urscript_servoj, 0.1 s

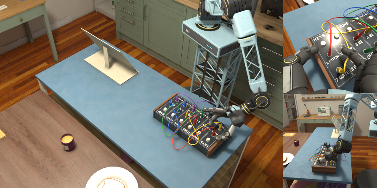R joints -56 54 18 95 -74 65 -126, 498 586 106, 67 -26 -69, -37 -93 0, 64, tips 0 -44 174, 30 122 160, 0 44 176, -30 122 160. Torso joints 590. Base. Camera 1333 1196 1325, -38 -60 -70, -84 54 0
servoj([-0.9851, 0.9353, 0.3102, 1.6657, -1.2933, 1.1286, -2.2056])
rq_move(147)
set_thumb([0.000, -0.044, 0.174])
set_index([0.030, 0.122, 0.160])
set_middle([0.000, 0.044, 0.176])
set_ring([-0.030, 0.122, 0.160])
set_torso([0.590])
set_base([0.000, 0.000, 0.0000])

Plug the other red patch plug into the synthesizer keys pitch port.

servoj([-1.0045, 0.9156, 0.3235, 1.6695, -1.2685, 1.1543, -2.2088])
rq_move(130)
set_thumb([0.000, -0.047, 0.174])
set_index([0.030, 0.124, 0.157])
set_middle([0.000, 0.051, 0.178])
set_ring([-0.030, 0.124, 0.157])
